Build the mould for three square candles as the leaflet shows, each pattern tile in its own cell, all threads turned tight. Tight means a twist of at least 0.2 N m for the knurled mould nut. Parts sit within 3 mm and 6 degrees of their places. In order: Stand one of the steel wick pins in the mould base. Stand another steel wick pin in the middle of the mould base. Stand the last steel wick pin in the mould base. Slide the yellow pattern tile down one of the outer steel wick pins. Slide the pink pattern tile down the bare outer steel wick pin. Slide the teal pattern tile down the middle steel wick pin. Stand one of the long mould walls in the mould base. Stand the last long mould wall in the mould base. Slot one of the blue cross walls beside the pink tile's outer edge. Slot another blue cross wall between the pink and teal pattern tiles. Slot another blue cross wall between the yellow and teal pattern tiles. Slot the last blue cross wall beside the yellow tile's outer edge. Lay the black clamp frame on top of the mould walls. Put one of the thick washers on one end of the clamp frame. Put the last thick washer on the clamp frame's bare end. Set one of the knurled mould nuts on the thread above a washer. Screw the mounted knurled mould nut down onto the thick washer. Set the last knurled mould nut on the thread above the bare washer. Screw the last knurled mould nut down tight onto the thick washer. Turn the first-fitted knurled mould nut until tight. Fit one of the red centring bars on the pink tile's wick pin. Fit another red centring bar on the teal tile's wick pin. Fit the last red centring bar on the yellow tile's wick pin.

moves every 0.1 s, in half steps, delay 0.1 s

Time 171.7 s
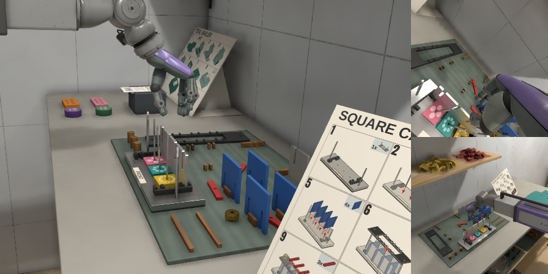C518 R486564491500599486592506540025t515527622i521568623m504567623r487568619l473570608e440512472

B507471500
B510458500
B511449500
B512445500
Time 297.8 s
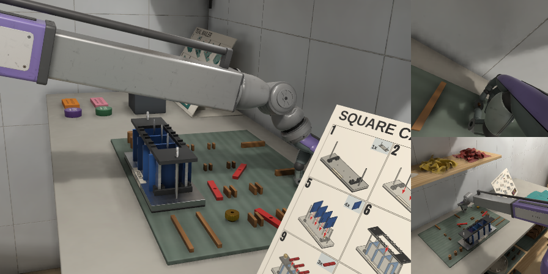C518 R567602481500600500600500505005t518529604i518562605m507536587r491532578l482532570e516546468

Rt500500499i500499499
Rt500503498i500498499m500499497r500499496l501500497
Ri500498499m500498496l502499496
Rt501504499i501496499m500498496r500499496
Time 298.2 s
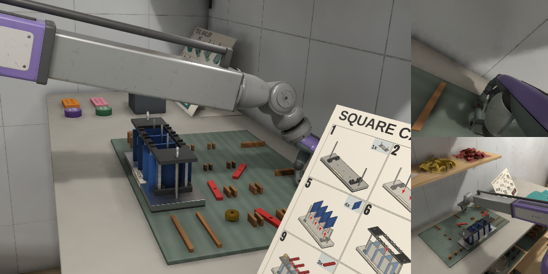C518 R567602481500600500600500505003t518530604i518562604m507535584r491531576l482532568e516546468

Rm500498496r500499496l502499496
Rt500503498m500498496r500499496l501499496
Rm500499496r500499496
Rm500499496r500499496l501500497
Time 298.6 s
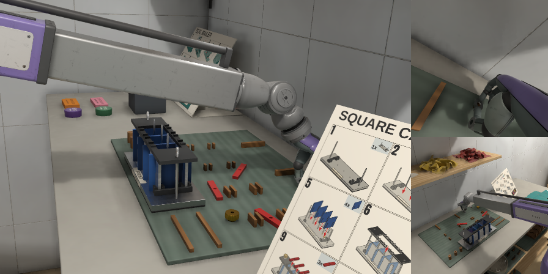C518 R567602481500600500600500505002t518531604i519562605m507533580r492530572l483530563e516546468

R500496500m500499496r500499496
R500492500
R498482500m500500497r500500496l500500498
R499472498
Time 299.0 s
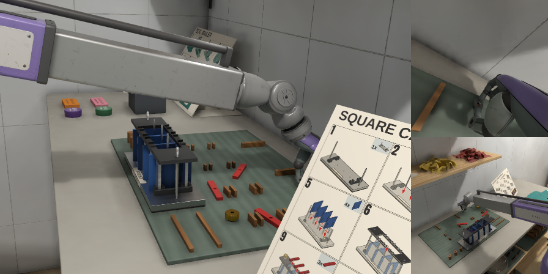C518 R567601481500600500600500505001t518531604i519563605m507532576r492529569l483531560e516545468

R499468498
R500472498i500494497m500500498r500500497
R498482500
R498492500
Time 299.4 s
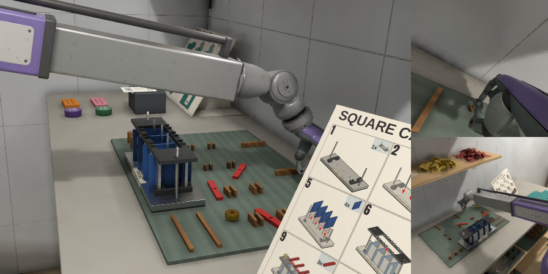C518 R567596481500600500600500505001t518532604i518563605m507532573r492529566l483530559e516541468

hold
hold
R487494495500504500500
R472488489500508500500
R447476480500516500500t499501499
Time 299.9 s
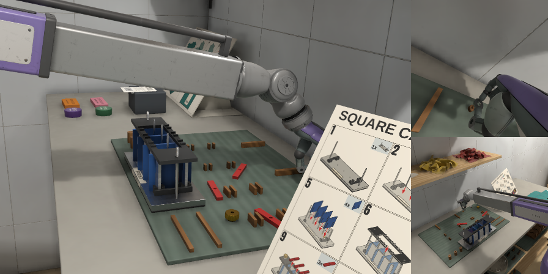C518 R565595481500600500600500503001t518532604i518563605m507532573r492529566l483530558e513540468

R426466473500524500500
R408460466500530500500
R398458463500534500500
R396456463498536500500
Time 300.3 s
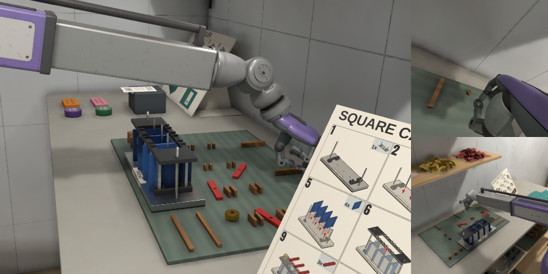C518 R547588474500600500599500483001t518531605i518562605m507532573r492529566l483530558e496534466

R394456462498536500500
R395456460500536502500
R394456462500534502500
R396454463500534502500
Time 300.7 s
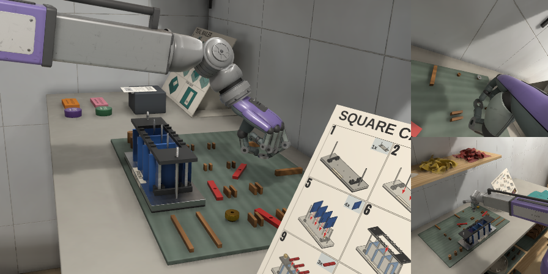C518 R529581468501600500593499462001t518531605i518562605m507532573r492529566l483530558e476526465

R394456462500536502500
R394456462500536502500
R396456463498536501500
R400462462500534502500
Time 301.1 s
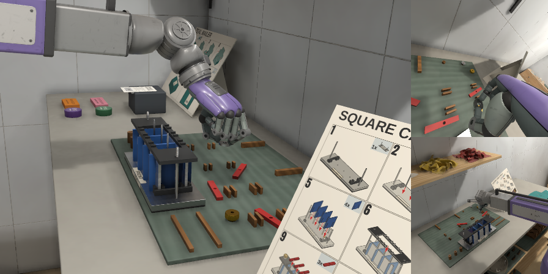C518 R508572461501600500581499441001t518531605i518562605m507532573r492529566l483530558e458518463

R410472466500530502500i501494496
R430490474500524502500
R453506484500516502500
R477516492
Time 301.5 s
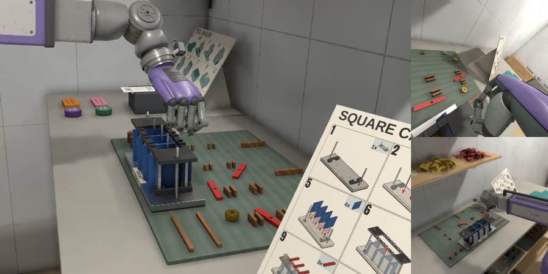C518 R491568454501600500567499426001t518531605i518562604m507532573r492529566l483530558e447516461

R493516496500502502500t499501499i501496498m500501501r500501499l501501502
R499510498m500501502r500501500l501501503
Rm500501503r499500501
Rr499500501l500500503
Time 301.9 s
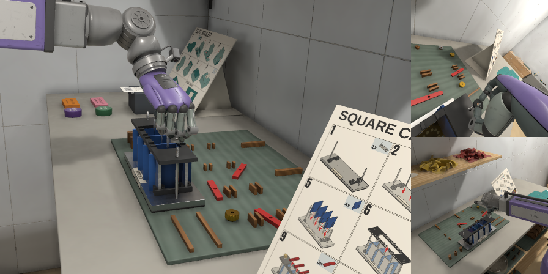C518 R490571454500600500566500425002t517530605i519562604m507533574r492530567l483531560e446518460

Rm500500503r499500501l500500503
Rr500500501
Rl501500503
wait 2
R500504498
R502510499
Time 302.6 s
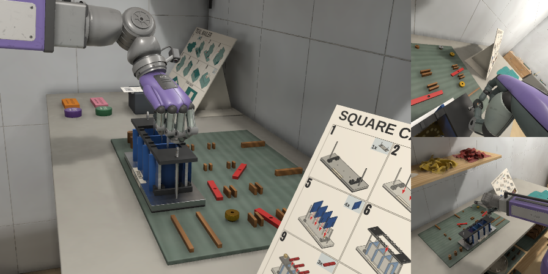C518 R490571454500600500566500425002t517530605i519562604m507533577r492530570l483531563e446518461

R502514499
R502516499
R500514498
R500512498
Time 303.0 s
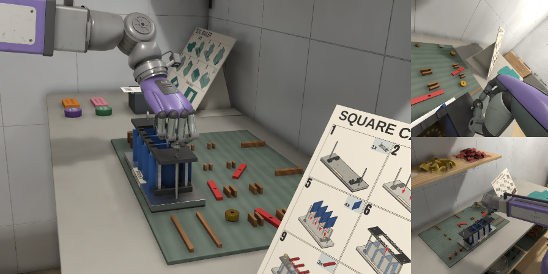C518 R490574454500600500566500425002t517530605i519562604m507533577r492530571l483531563e447521461

R499508498
R499506498
hold
hold
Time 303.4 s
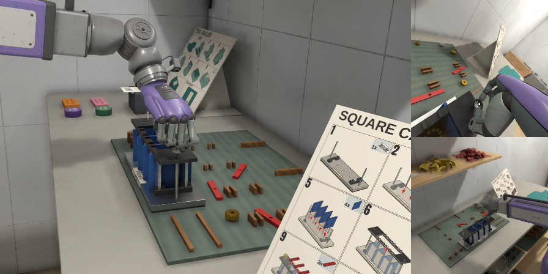C518 R490576454500600500566500425002t517530605i519562604m507533577r492530571l483531563e447522461

hold
R500502498
R500506498
R500510498
R498512500
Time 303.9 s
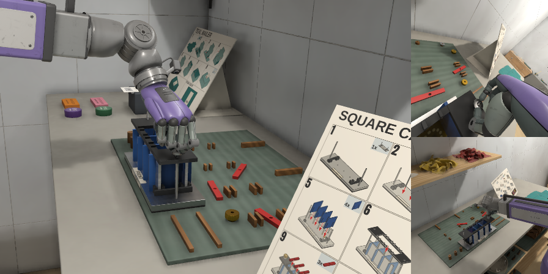C518 R490577454500600500566500425002t517530605i519562604m507533577r492530571l483531563e447523461

R498510500
R500506498
R500502498
hold
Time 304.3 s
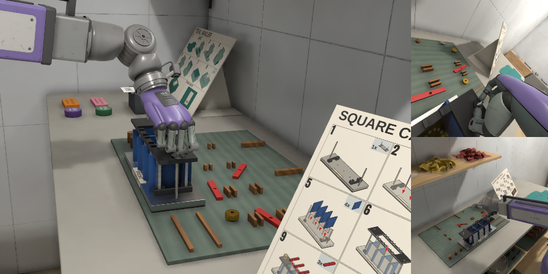C518 R490578454500600500566500425002t517530605i519562604m507533577r492530571l483531563e447525461

Rt500501498i500497499m500501501
Rt500502498
Rm500500499r500500498l501500500
Rt500501499i500498499m500500499r500500499
Rt500500501i501500500r500500501l500500501
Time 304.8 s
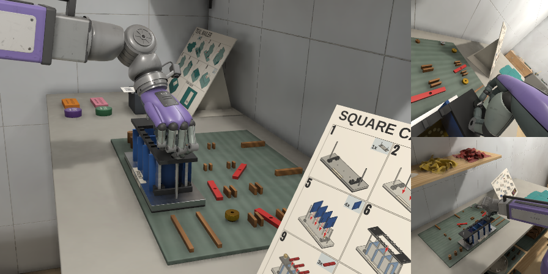C518 R490578454500600500566500425002t517530605i518562604m507534577r492530570l483531562e447525461

Rt500499500i500501500r500500501l500500501
Rm500500501r499500500
Rt500498500i500502501r500500499
Rt500498500i500502501
Rt500495500i499507501
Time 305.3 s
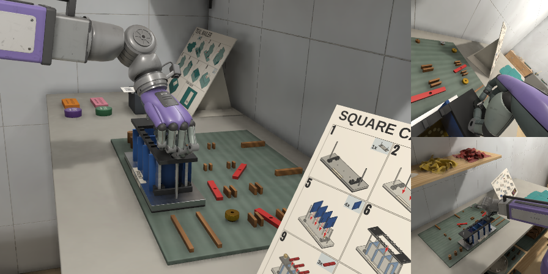C518 R490579454500600500566500425005t517528605i519563604m507533578r492530571l483530563e447525461

Rt500493501i498512501m500501504r500501503l500501502
Rt499495500i498510501m499502506l500501504
Rt499498499i499504500m499502507l500501504
Rr499501503l500501504
